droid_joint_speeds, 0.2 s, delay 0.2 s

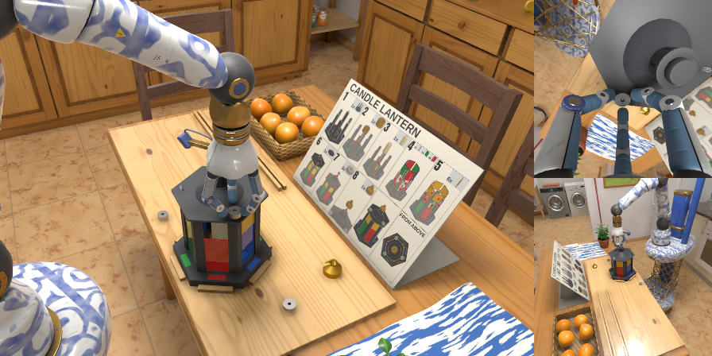R joints -10 16 -30 110 11 56 -11, 453 -109 213, 2 2 -100, 96 -26 1, 27, tips 0 -21 147, 18 11 146, -19 11 147. Torso joints 499. Base. Camera -13 -537 763, 63 48 -61, 62 -78 3

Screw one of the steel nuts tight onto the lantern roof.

[0.01, 0.02, 0.01, 0.02, 0.02, -0.04, -0.02, 0.96, 0.000, 0.026, -0.012, -0.037, -0.024, -0.021, 0.037, -0.022, -0.020, 0.000, 0.000, 0.000, 0.00]
